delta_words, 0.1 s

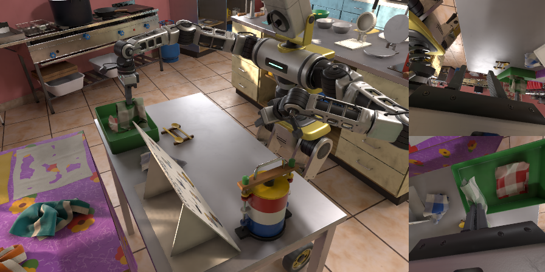R -329 561 1117, -8 100 -4, -45 0 89, 3. L 190 550 901, -26 71 66, -93 0 -37, 48. Base. Camera 757, -2 56 83, 100 4 0

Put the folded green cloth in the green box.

R right 2 down 14 near 4 open 1 L right 0
